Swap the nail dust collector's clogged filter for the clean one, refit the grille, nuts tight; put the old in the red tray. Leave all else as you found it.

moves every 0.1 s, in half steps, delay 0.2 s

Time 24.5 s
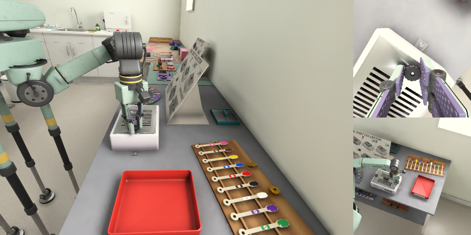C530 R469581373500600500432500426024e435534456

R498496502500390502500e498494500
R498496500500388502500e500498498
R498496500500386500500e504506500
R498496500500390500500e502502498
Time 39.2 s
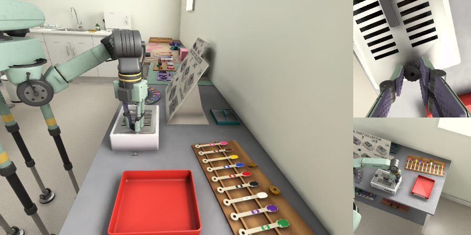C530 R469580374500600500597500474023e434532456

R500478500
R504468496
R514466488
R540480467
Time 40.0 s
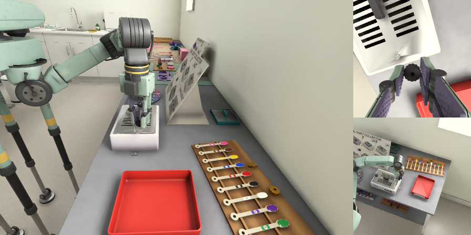C530 R475573369499600500597501474025e438530446

R551582459
R536582473
R518570486
R506552494
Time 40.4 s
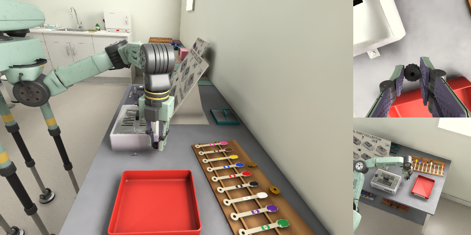C530 R490587356499600500597501474024e446538433

R502536498
R500518502
hold
R500502500
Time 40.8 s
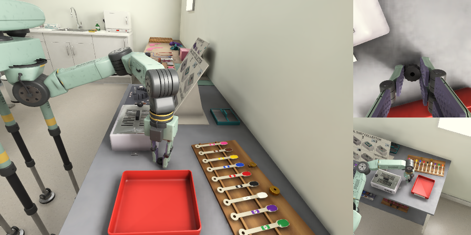C530 R493599354500600500597500474023e448544432

hold
R500502500500500500517
hold
R500500500
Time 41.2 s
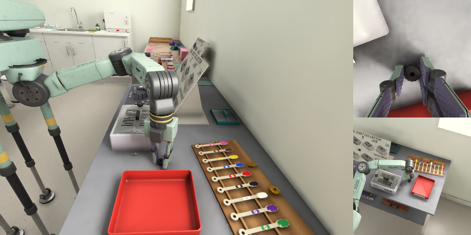C530 R493599354500600500597500474024e448544433

hold
hold
hold
hold
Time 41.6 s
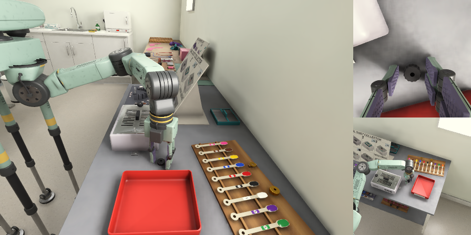C530 R493600354500600500597500474041e448544433

hold
R500476500500506500496
R500454500500518500500
R498440502500550500500
R498442508500580500500
R496440514500596500500
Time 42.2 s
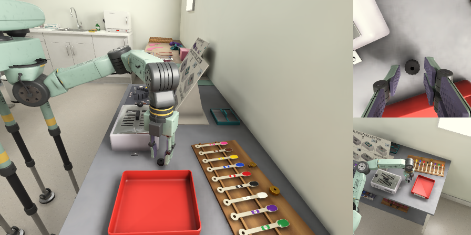C530 R493593355500600500593500464037e448542432

R492440520500600500500
R486446528500602500500
R485452536500602500500
R483458542500602500500e492506532
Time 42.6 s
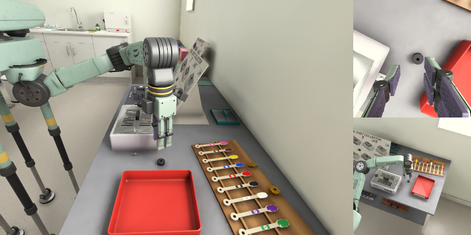C530 R492581357500600500555500416037e446539433

R481464548502600500500
R477472552502602500500e483494542
R477476554502602502500e477486546
R477482556500600502500e477492548
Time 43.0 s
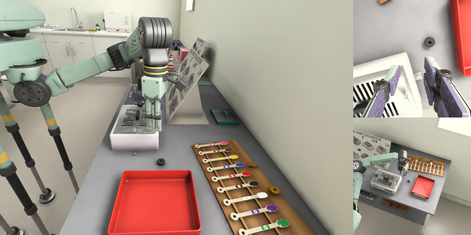C530 R487571368501600500472500404037e444539441

R475488556500600502500e473492550
R475492558500602500500e471496552
R475494558500602500500e467492550
R475498558500600502500e469500548
